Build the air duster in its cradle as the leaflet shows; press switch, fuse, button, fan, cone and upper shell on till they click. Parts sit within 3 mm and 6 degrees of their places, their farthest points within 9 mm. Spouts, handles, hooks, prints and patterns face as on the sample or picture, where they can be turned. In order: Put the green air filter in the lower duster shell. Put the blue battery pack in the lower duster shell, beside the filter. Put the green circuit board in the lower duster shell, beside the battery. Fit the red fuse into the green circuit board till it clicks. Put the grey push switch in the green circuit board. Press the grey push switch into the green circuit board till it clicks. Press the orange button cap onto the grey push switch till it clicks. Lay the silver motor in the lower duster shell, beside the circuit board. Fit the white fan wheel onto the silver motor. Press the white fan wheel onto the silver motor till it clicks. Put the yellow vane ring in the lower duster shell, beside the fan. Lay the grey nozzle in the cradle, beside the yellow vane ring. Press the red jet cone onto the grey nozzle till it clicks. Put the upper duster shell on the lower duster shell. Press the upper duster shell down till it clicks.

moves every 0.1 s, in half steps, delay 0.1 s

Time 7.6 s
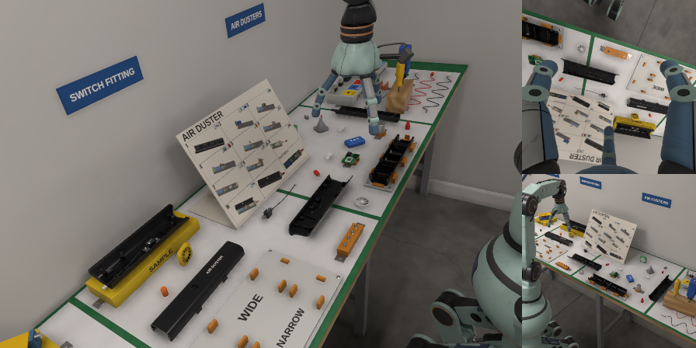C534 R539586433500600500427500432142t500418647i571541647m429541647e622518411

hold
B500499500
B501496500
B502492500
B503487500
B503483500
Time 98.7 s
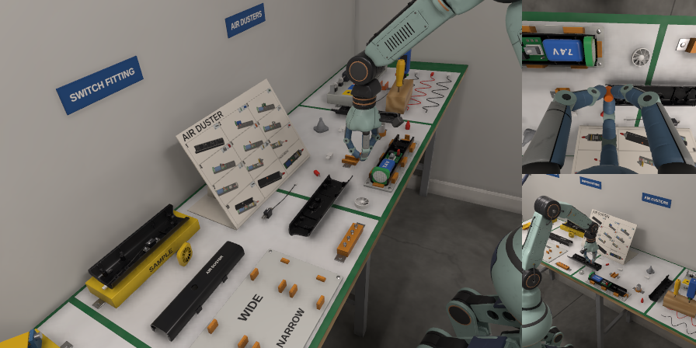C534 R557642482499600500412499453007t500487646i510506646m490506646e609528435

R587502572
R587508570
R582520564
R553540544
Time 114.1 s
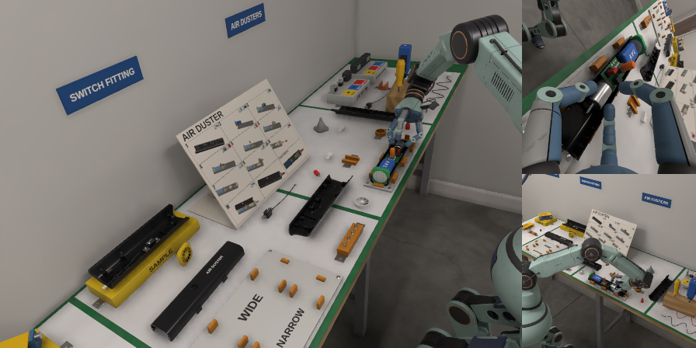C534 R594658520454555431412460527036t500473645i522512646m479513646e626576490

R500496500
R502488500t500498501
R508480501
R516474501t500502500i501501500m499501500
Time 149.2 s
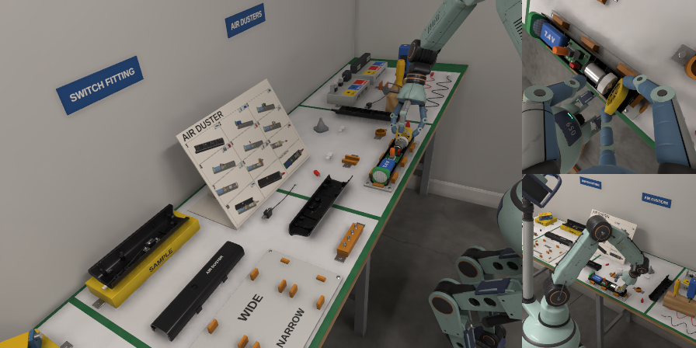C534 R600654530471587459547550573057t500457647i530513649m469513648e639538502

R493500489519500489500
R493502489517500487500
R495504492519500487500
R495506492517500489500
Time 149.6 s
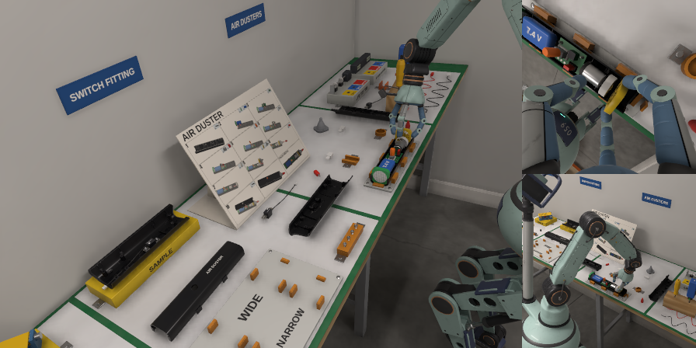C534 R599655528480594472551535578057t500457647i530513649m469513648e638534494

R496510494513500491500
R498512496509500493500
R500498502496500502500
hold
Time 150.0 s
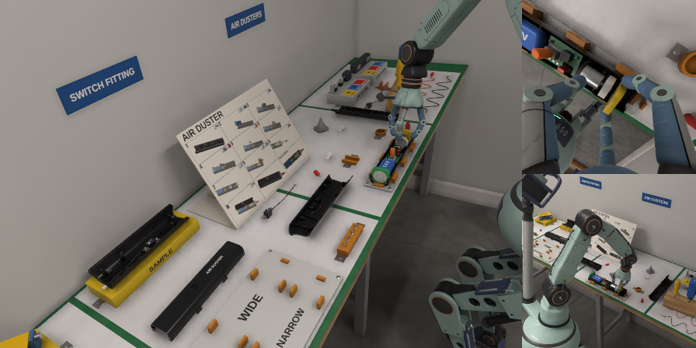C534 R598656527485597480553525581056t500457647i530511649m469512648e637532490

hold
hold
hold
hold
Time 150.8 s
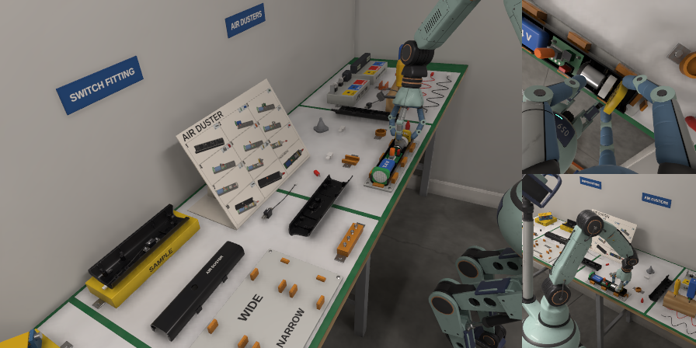C534 R598656528483596477552529580057t500457647i530513649m469512648e637532491

R500512498
R500512498
R500512500
R498498500
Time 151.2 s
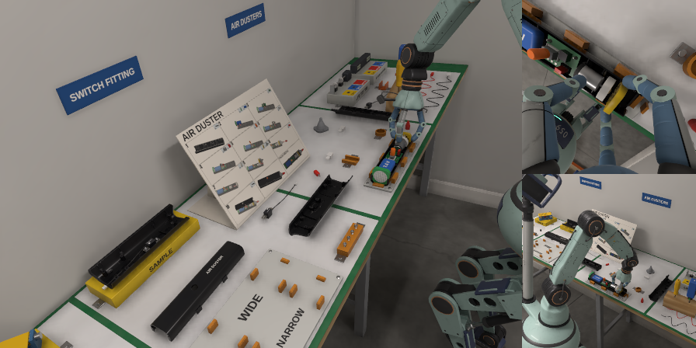C534 R598658527483596477552529580057t500457647i530513649m469512648e637533492

Rm514501498
Rm511500498
hold
Rm512498497
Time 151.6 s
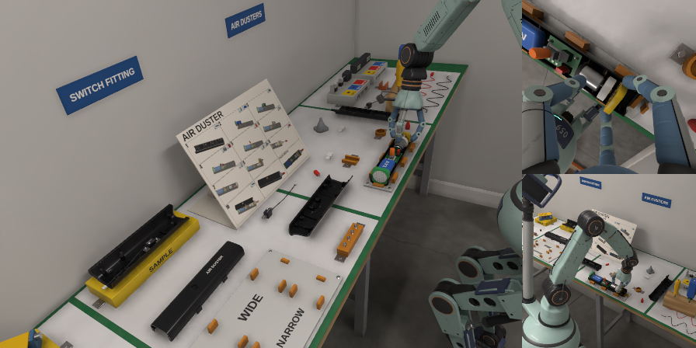C534 R598658527483596477552529580057t500457647i530513649m469512648e637533492

hold
Ri491499498m508499498
Ri499500500m501500500
Rt500498500i502501500m499501500
Rt500496500i504502500m497502500
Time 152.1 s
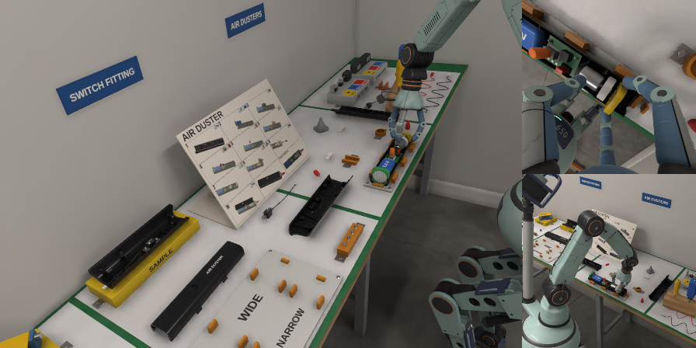C534 R598658527483596477552529580058t500457647i530513649m467512649e637533492

Rt500492500i508506499m492506499
Ri513510497m489511498
Rt500499500i508508498m493509498
Rt500504500i504505498m498505499
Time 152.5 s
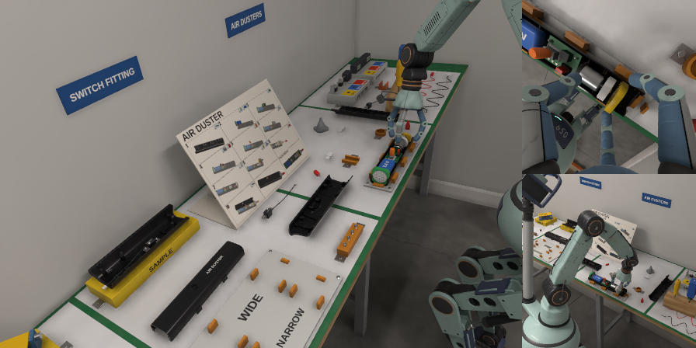C534 R598658527483596477552529580077t500449647i539520648m460520648e637533492

R500494500t500505500i499502499
R500478500m502500500
R502462500i499500500
R502454500
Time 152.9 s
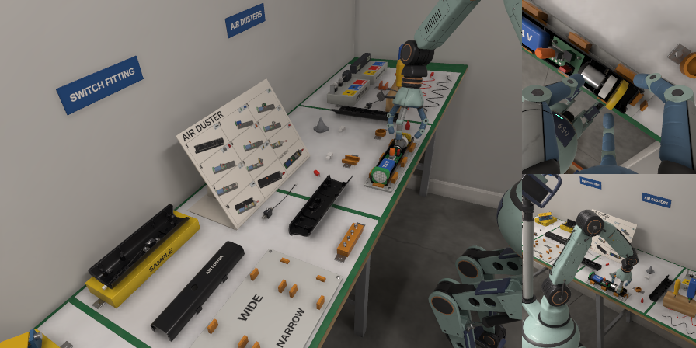C534 R598655527483596477552529580076t500454647i540523647m459523647e638532491

R500458500
R500478500
hold
hold
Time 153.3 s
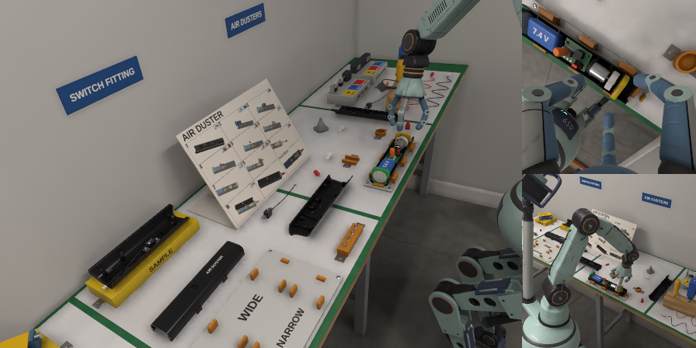C534 R598648527483596477552529580076t500454647i540523647m460523647e640529487

R487478509506496502500t500504500i497498500m504499500
R472460522512488503500t500512500i489494500m511494500
R449468542524478506500t500512500
R425488561532468506500t500512500i489494500m511494500
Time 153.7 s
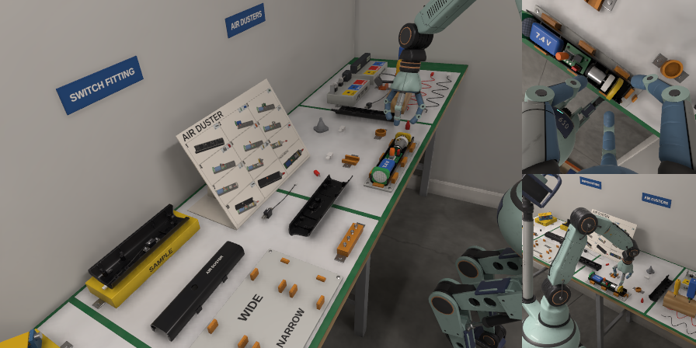C534 R596644530483597480549526583069t500458647i537521647m463521647e641528485

R411498570538464505500t500513500i489494500m511493500
R409500570540464505500t500512500i489494500m511493500
R411500570540462503500t500511500i489494500m511494500
R411500572540462499500t500511496i486492494m514492494
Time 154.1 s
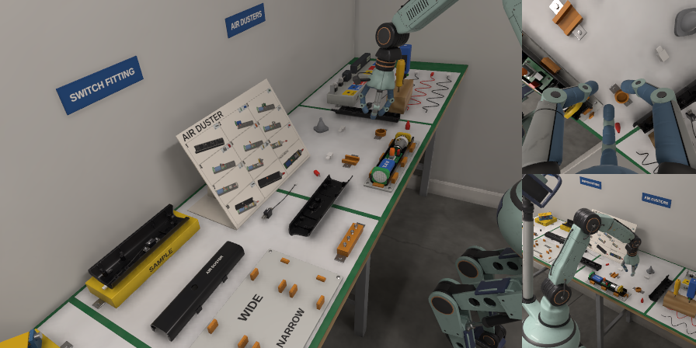C534 R576642546482598504522500598034t500476647i522513647m478512647e634532488

R413502572540462497500t500504500i496497500m504498500
R411502572540464495500t500511495i486492493m515492492
R411500572541464493500t500520489i476486484m524486483
R413504570541464491500t500497502i503502502m497502502
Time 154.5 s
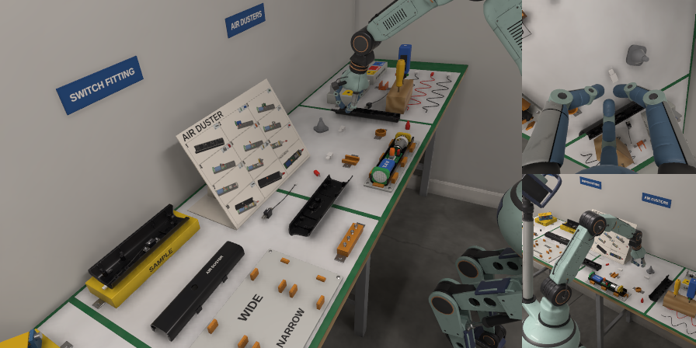C534 R557642563482595527494472596008t500487644i510506643m490506643e624539492

R417520568539466491500t500490505
R425538561535472490500t500490505
R451554541525482494500
R477560518512492497500
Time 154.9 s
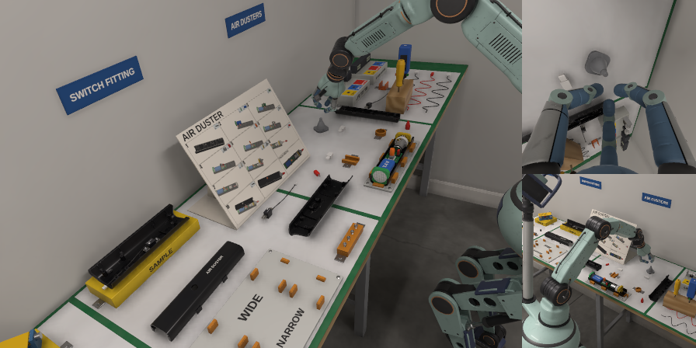C534 R542645576481587544472452583018t500482646i514508646m486508646e613551498

R494540506
R500516500502498500500
R502502500
hold
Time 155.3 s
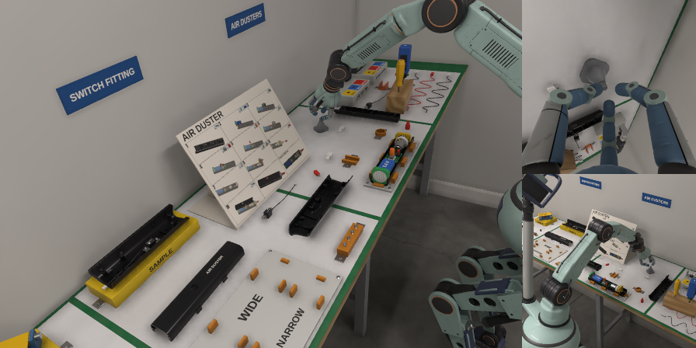C534 R539654578480585548468448579021t500481647i516510647m484509647e609557500

R502502500
R504510500500498500500
R504518498500496500500
R502524500500496500500
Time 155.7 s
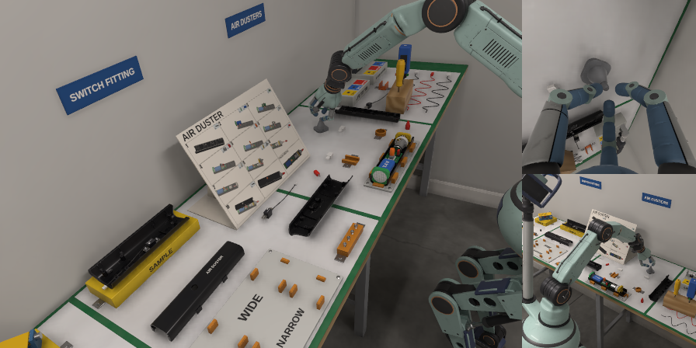C534 R539655578480585548467448579021t500481647i516510647m484509647e609557500

R502526500
R500520500
R500512500
R500506500
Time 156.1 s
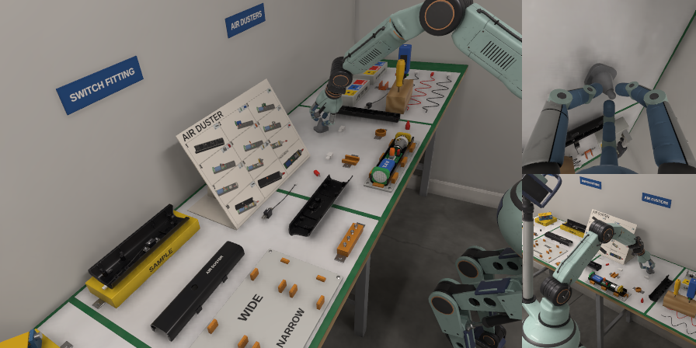C534 R540659578479585548466448578021t500481647i516510647m484509647e608559501

hold
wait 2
Rt500502500i490494498m510494498
hold
Rt500501500i490494498m511494498
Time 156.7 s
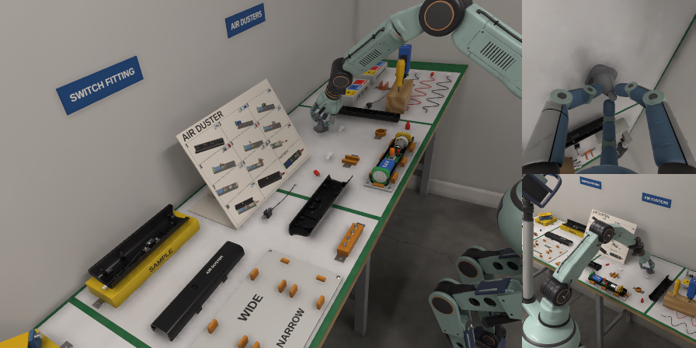C534 R540660578479585548466448578015t500482647i513507646m488507646e608559501

Ri489494497m512494496
Ri488495496m513494495
Ri487495495m513495494
R500504498
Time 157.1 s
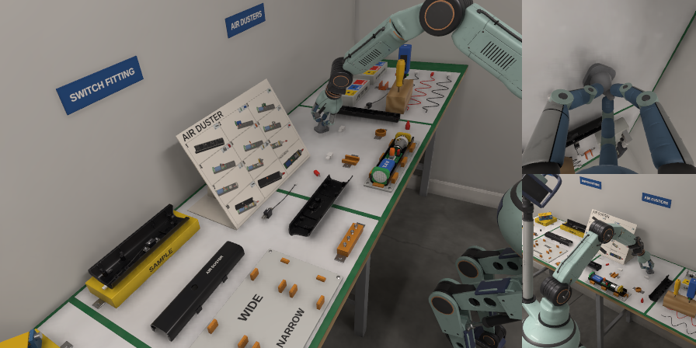C534 R540660578479585548466447578011t500482647i511504648m490503647e608559501

Ri487497494
Rt500501499
hold
hold
R506474498496502502500
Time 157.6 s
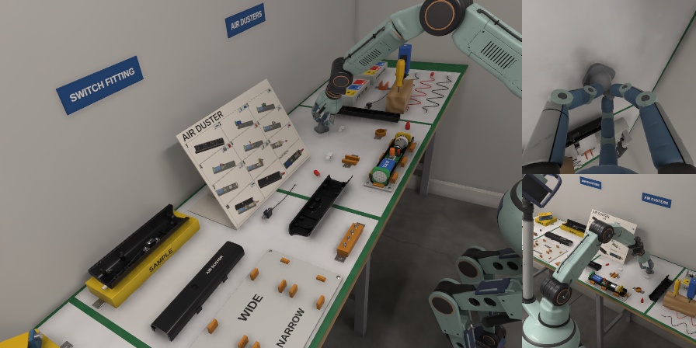C534 R540660578479585548466447578010t500483646i511504648m490503647e608559501

R519446493490506503500
R550442478475514510500t500500501
R581458462459524515500m513498494
R598474455449530516500
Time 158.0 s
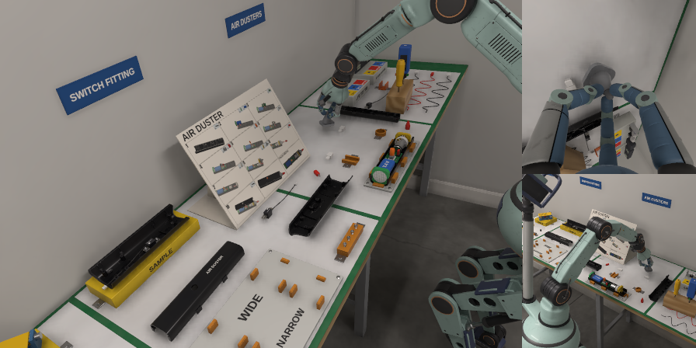C534 R547651574477589539475456586010t500483646i511503648m490502647e613552499

R600486451445534516500
R600494451445534512500
R600496453445534508500t500500499
R600496453443534506500
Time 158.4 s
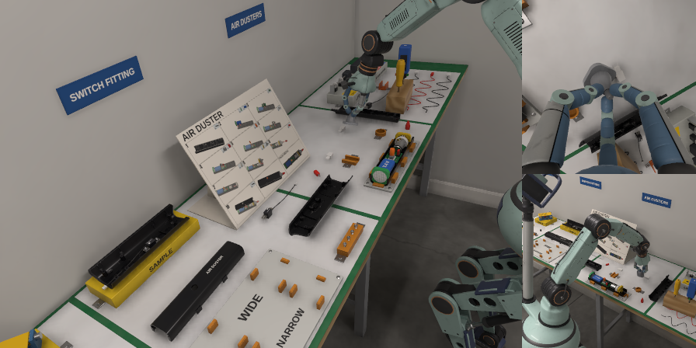C534 R568648563473596508501492600010t500483647i511503648m490502647e627542498

R602494451442534502500
R602496451442534498500
R600496451444532496500
R602496451442532494500
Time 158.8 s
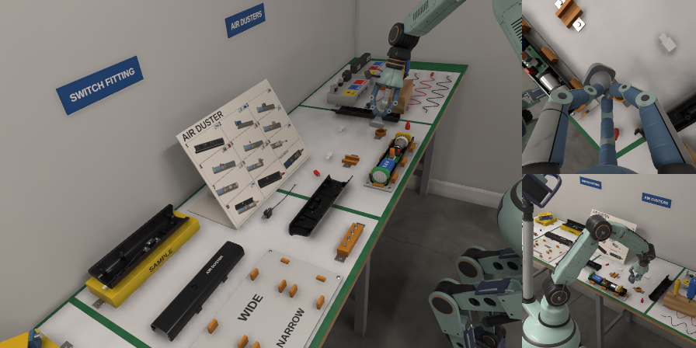C534 R589647551469592477525532591010t500483646i511503648m490502647e636539501

R598500453445528490500
R575522465457520491500
R546540477473512492500
R521530489486506495500
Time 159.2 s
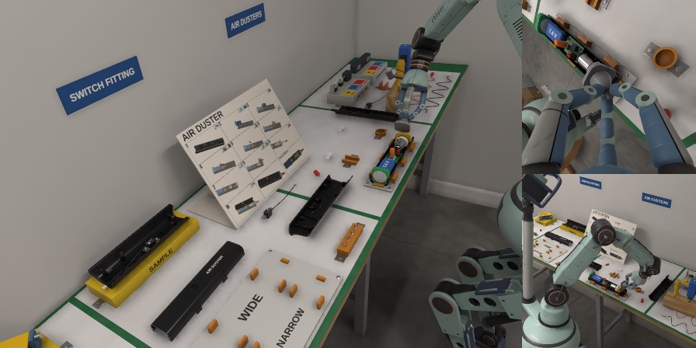C534 R606649542466581453542558570010t500483646i511503648m490502647e642541507

R506512496
hold
hold
hold
R500504502500498502500
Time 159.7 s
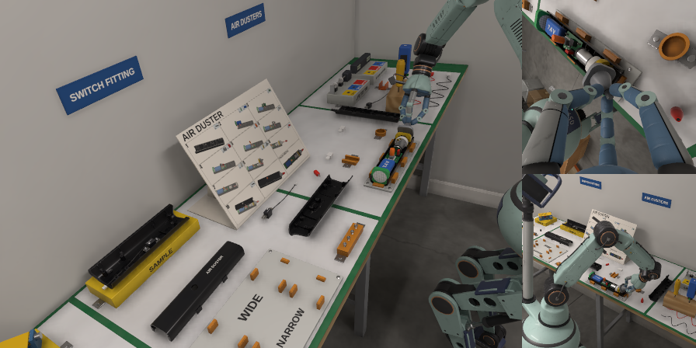C534 R608652541466580450544560567010t500483646i511503648m490502647e643543510

R500510502502496504500
R500512502
R500510502498498506500
R500508500491498509500
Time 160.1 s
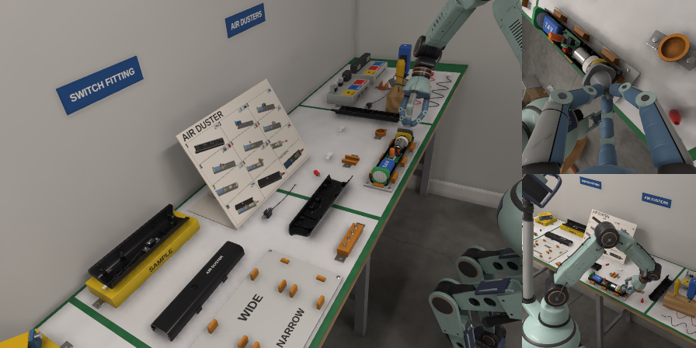C534 R608653541466580450541560568010t500483646i511503648m490502647e642544511

R502508502485500511500
R504508506483500511500
R505510508481500511500
R506512506481500511500
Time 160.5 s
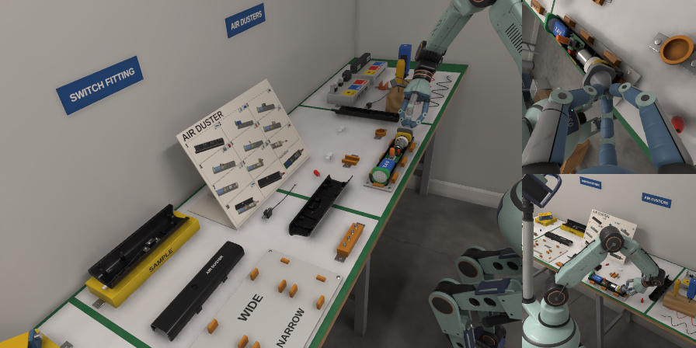C534 R608655542460571442536570562010t500483646i511503648m490502647e643549516

R504512506483500513500
R504510504485500511500
R504512504487500509500
R502512504487502507500
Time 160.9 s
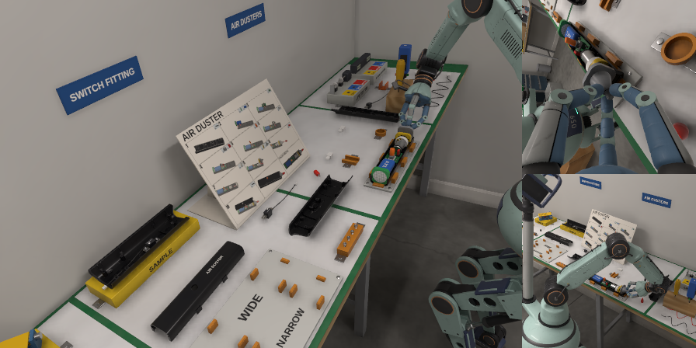C534 R609657543455560434529580552010t500483646i511503648m490502647e644557523

R502512504492502505500
R502512500494500504500
R500512500
R500512500498500502500
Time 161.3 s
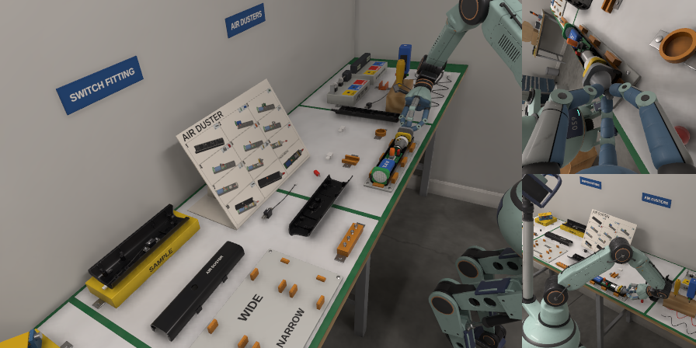C534 R609659543452554431527584547010t500483646i511503648m490502647e645563527

R500512500498500502500
R500512500496500502500
R500510500
hold
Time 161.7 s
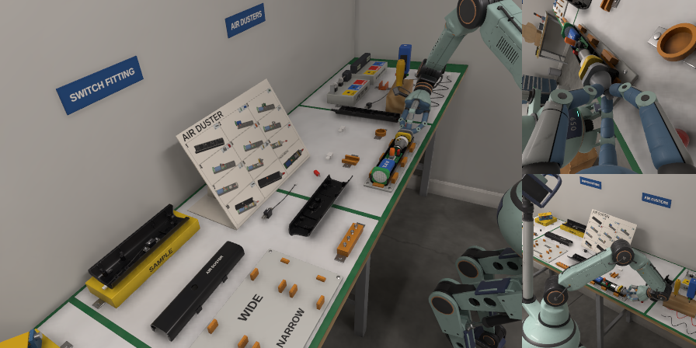C534 R609662544452552429525585545010t500483646i511503648m490502647e645566529

R500500500500500502500
R500500500
R500500500500500500500
Ri493499497m507499497
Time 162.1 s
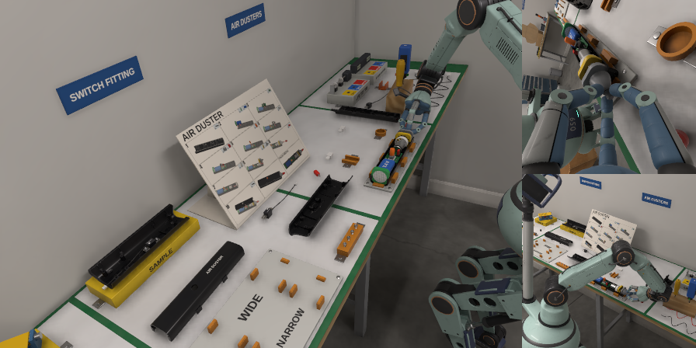C534 R609662544451551429525586545010t500483646i511503648m490502647e645567530

Ri499500500m501500500
Rt500498500i502501500m498501500
Rt500495500i503502500m497502500
Rt500493500i509506499m491507499
Rt500497501i508507499m492508499
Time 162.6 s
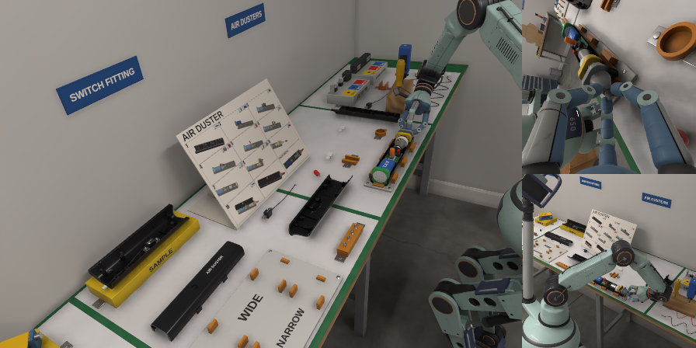C534 R609662544451551429525586545016t500480646i513504648m487504647e645566530

Rt500501500i505505499m495506499
Ri501503500m499503500
R502494504t500501500i499501500
R505478508
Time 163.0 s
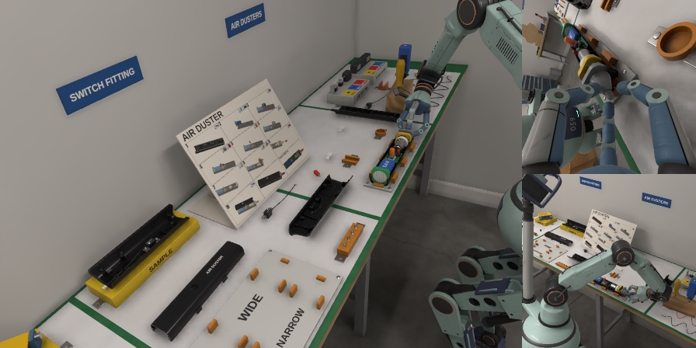C534 R609662544452551429525586545027t500479646i519510647m481510647e645566530

R507462511
R505452508
R504458506
R502478502
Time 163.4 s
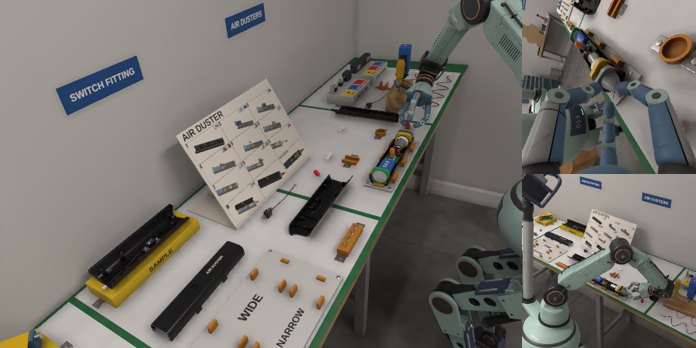C534 R611654546451552430525585546026t500479646i518510647m482510647e646563528

hold
hold
R502496496503504486500i499500500m501500500
R506490494508508471500t500505498i493496497m507496497
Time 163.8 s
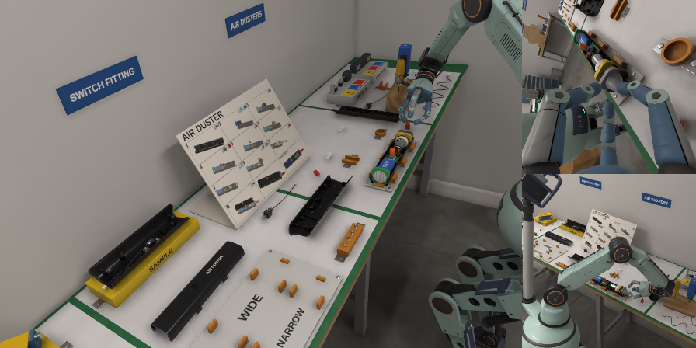C534 R611652546452552429525586545026t500479646i518510647m482510647e647561527

R506486496511512457500t500501500i499499500m501499500
R506486502514514449500t500507497i491495495m509495495
R503490510516518445500t500498501i501501501m499501501
R501494516518520447500t500499501i502502501m498501501
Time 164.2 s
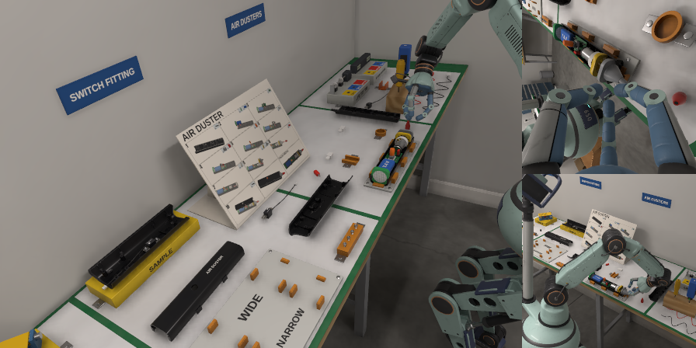C534 R612650545464569437552571548019t500482646i515508645m485508645e645552519

R499496520522520447500i505503503
R498496522522522449500
R498496522524524452500
R498498522528526452500
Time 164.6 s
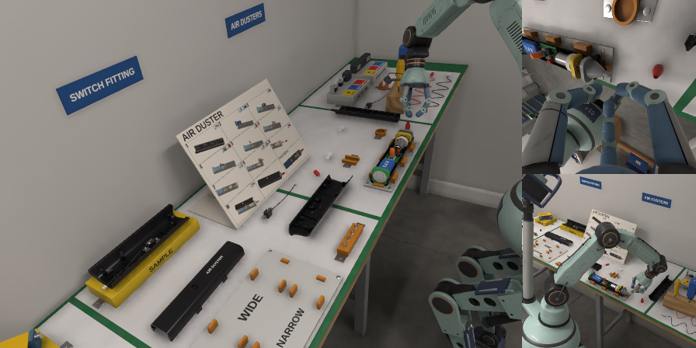C534 R613650551488588455584533543022t500481646i517510647m484509646e640545511

R498500522529526454500
R498500522529528456500
R498502522531528458500
R499506520535526458500
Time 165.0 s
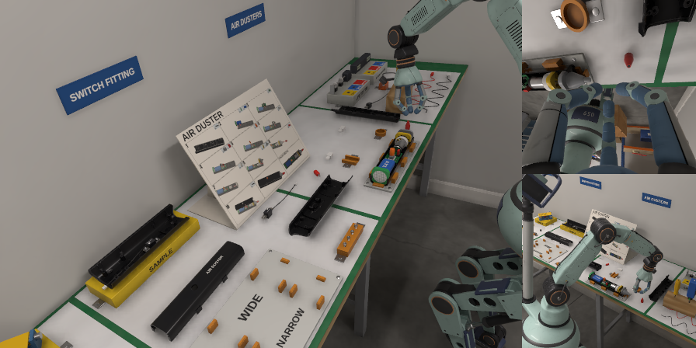C534 R614650555510595472595499530022t500481646i517510647m484509646e636543506

R499514520537526461500
R499522520537526465500
R499536516530522472500
R499544510521514481500
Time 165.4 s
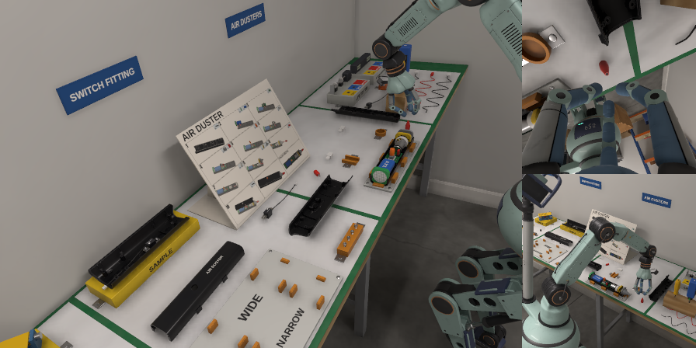C534 R614653561536593494593464503022t500481646i517510647m484509646e629545504

R500532504513506491500
R500512502504502496500
hold
hold
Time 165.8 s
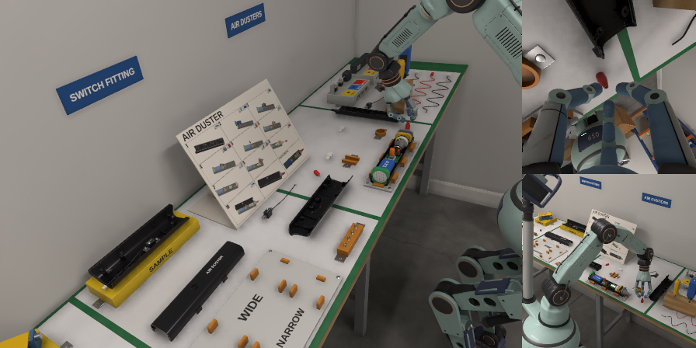C534 R614659562542591499591458496022t500481646i517510647m484509646e625548506

R502510502
R504522504
R502530504
R500532500
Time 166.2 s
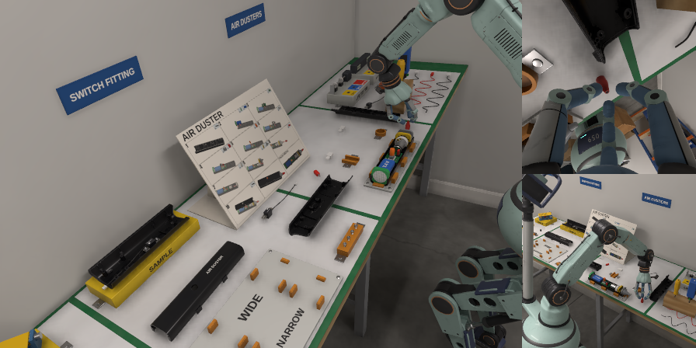C534 R615662563542591499591458496022t500481646i517510647m484509646e625550507

R500526498
R500514500
R500506500
hold
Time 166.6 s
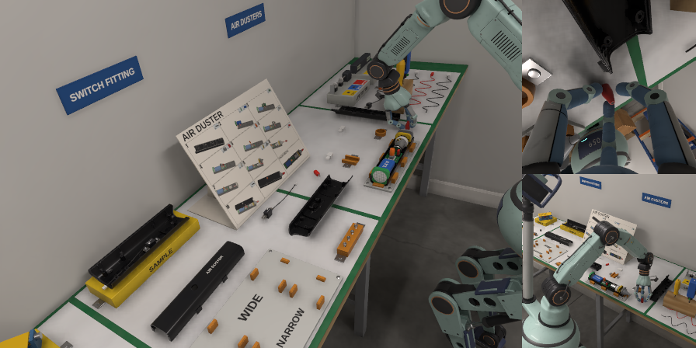C534 R615666563542591499591458496022t500481646i517510647m484509646e623552509

hold
Rt500504500i495497500m504498500
hold
Rt500505500
Rt500505500i495497499m504498500
Rt500501500i499499499m501500500
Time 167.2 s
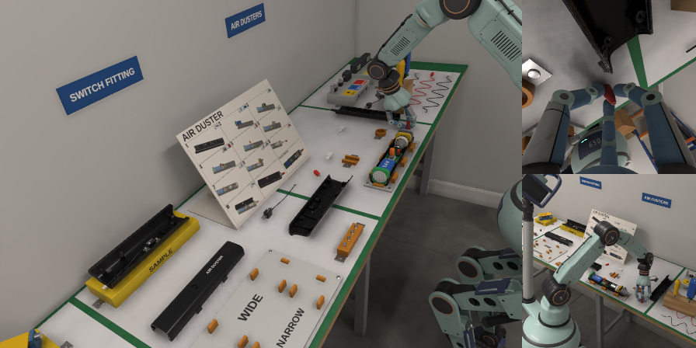C534 R615667563542591499591458496015t500485646i513508647m487508646e623553509

Rt500506497i490494494m509495495
Rt500513492i481489488m518489488
Rt500518489i476486483m523486483
R500484500i477487484
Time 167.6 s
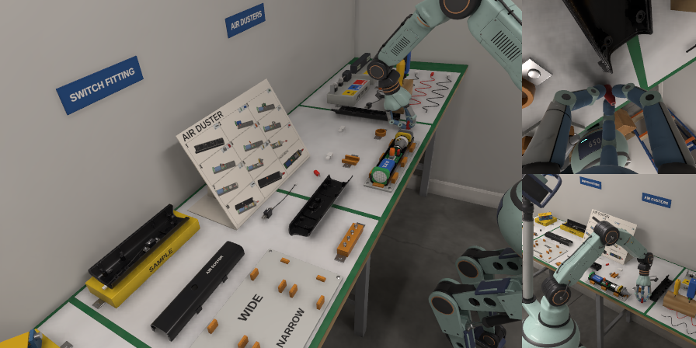C534 R615667563542591499591458496011t500487646i512506646m488507646e623553509

R500454500t500516491m522488485
R502432496493496508500
R507428490479488519500
R511444487466480530500
